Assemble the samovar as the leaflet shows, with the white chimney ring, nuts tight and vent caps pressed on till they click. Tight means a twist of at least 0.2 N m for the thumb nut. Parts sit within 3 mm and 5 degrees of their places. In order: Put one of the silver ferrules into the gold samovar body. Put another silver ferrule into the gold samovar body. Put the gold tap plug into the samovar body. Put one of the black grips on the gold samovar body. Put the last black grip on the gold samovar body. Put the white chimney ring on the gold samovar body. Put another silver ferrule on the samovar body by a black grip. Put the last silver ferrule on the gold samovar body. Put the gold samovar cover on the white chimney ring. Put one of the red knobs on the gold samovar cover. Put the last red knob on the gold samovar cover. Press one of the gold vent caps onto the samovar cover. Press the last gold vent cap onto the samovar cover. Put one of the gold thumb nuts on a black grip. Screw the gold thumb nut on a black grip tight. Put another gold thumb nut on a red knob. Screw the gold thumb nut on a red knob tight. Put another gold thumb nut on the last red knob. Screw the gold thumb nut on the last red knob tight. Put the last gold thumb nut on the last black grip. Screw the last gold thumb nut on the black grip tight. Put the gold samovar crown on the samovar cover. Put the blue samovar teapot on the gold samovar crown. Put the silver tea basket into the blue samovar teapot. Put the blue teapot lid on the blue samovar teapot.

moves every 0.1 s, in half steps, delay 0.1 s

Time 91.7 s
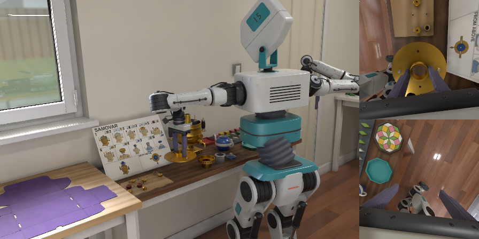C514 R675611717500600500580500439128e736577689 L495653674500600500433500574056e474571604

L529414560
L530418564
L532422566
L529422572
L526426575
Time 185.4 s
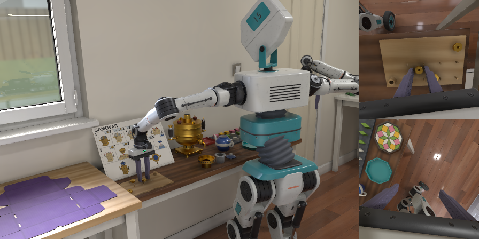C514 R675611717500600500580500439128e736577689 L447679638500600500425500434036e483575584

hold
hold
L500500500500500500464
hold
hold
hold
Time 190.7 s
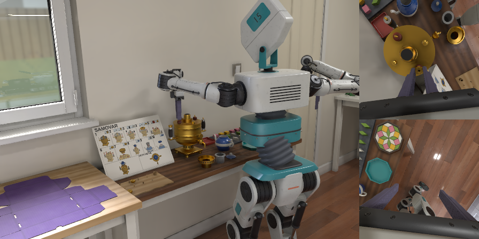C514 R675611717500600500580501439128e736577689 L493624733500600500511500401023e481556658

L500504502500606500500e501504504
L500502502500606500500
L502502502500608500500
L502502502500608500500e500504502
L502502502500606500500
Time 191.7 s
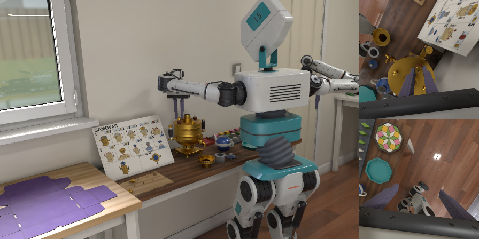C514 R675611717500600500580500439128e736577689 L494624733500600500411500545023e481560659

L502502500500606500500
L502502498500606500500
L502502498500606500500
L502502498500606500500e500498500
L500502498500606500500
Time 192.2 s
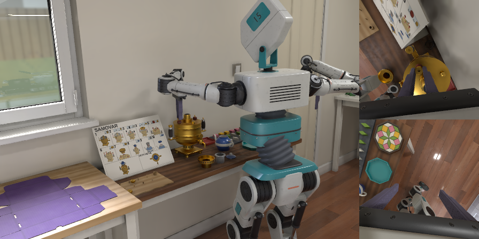C514 R675611717500600500580500439128e736577689 L495624733500600500491500600023e480560659

L500502498500606500500
L500502498500606500500
L500502498500606500500e497504494
L500502498500606500500
L498502498500606500500e500498500
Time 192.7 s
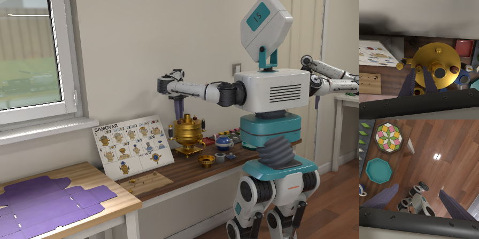C514 R675611717500600500580500439128e736577689 L494624732500600500580500560023e480562659

L498502498500598500500
L500502500500560500500
L500502500500520500500
hold
hold
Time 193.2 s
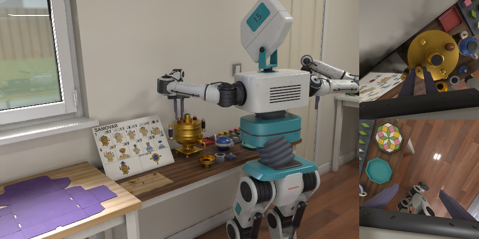C514 R675611717500600500580500439128e736577689 L494624732500600500599500516023e480562658

L500502500500500500511
hold
hold
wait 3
L500498500500476500500
L500498500500434500500
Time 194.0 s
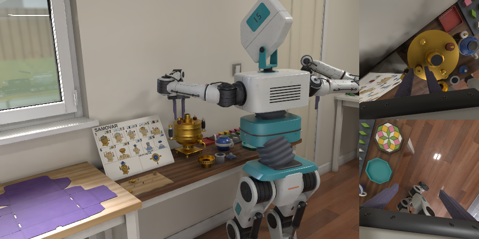C514 R675611717500600500580500439128e736577689 L494625732500600500599500516034e480562658

L500500502500406500500e500496498
L500500502500398500500
L500500500500398500500
L500500500500398500500e499496496
L500500500500398500500
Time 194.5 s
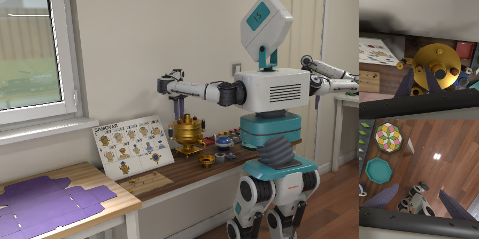C514 R675611717500600500580500439128e736577689 L494625732500600500555500583034e480561659

L500498500500398500500
L500500500500398500500e502492502
L500500500500398500500
L500500502500398500500
L500500500500398500500
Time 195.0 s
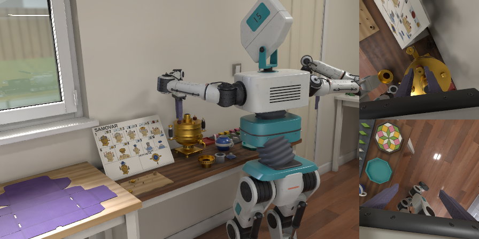C514 R675611717500600500580500439128e736577689 L494625732500600500461500592034e480560658

L500500500500400500500e500496498
L500500500500400500500
L500500500500398500500e502490502
L500500500500398500500
L498498500500398500500
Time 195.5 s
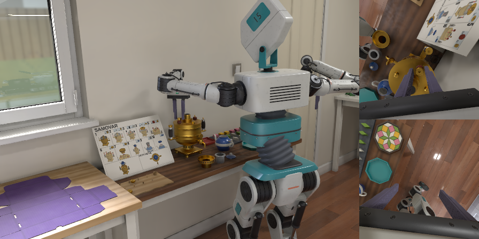C514 R675611717500600500580500439128e736577689 L494625732500600500400500510034e480558658

L500500500500398500500
L500500500500398500500e500496498
L500500502500398500500
L500500502500398500500e502492500
L500500500500398500500
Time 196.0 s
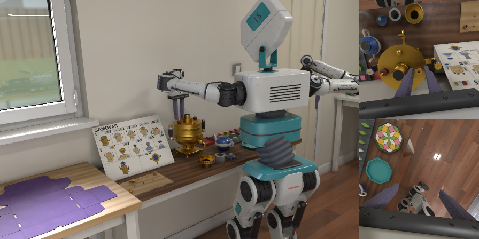C514 R675611717500600500580500439128e736577689 L494624732500600500429500429034e481558659

L500498500502398500500
L500500500502398500500e500494498
L500500500500398500500
L500498502500398500500
L500500500500398500500e502492502
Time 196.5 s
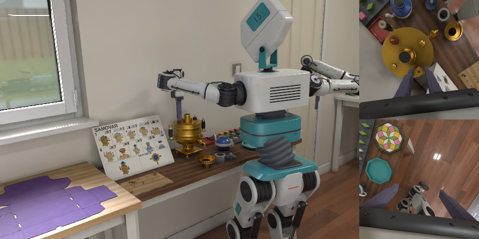C514 R675611717500600500580500439128e736577689 L494624733499600500520500402034e481556659

L500502500500398500500
L500500502502422500500
L500500500502464500500
hold
hold
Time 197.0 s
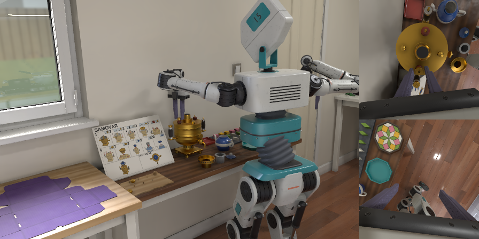C514 R675611717500600500580500439128e736577689 L494624733500600500581500442034e481556659

hold
L500500500500500500466
hold
hold
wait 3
L500500500500524500500
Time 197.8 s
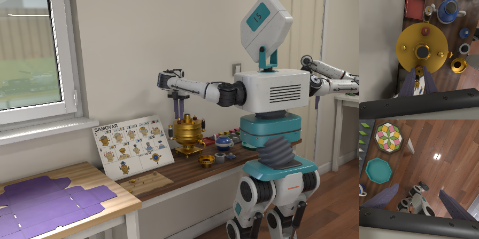C514 R675611717500600500580500439128e736577689 L494624733500600500581501442023e481556658

L500500500500566500500
L500500500498594500500e500504502
L500500500498600500500
L500500500500602500500e500500502
L500500500500602500500
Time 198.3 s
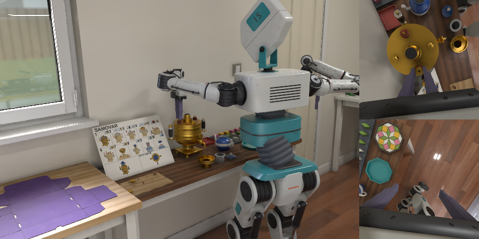C514 R675611717500600500580500439128e736577689 L494624733500600500532500405023e481557659

L500500500500602500500
L500500500498602500500
L500500500498602500500e500504500
L500500500500602500500
L500500500500602500500e500500502
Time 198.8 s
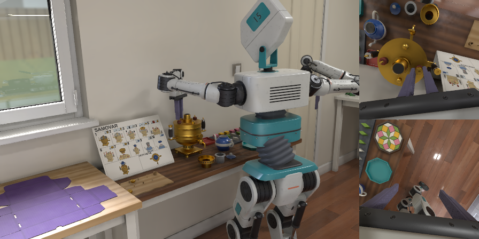C514 R675611717500600500580500439128e736577689 L494624733500600500439500421023e480558659

L500500500500602500500
L500500500500602500500
L500500500500604500500
L500500500500604500500e500502500
L500500500500602500500
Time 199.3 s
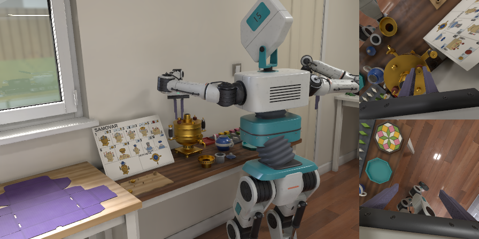C514 R675611717500600500580500439128e736577689 L494624733500600500400500507023e480560659

L500500500500602500500
L500500500500602500500e500502502
L500500500500602500500
L500500500500602500500
L500500500500602500500e500500498
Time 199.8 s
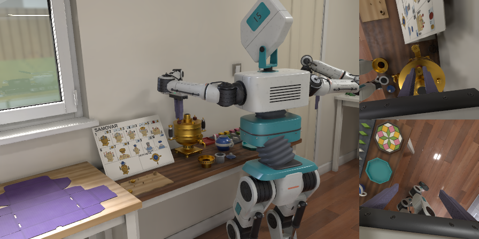C514 R675611717500600500580500439128e736577689 L494624733500600500451500587023e480560659

L500500500500602500500
L500500500500602502500
L500500500500602500500e500500500
L500502500500602500500
L500502500500602500500
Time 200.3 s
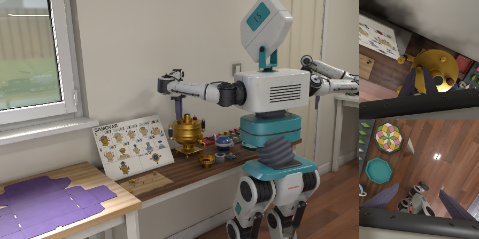C514 R675611717500600500580500439128e736577689 L494625733500600500553500585023e480561659

L500502500500602500500
L500502500500602500500e500498498
L500502500500580500500
L500502500500538500500
hold
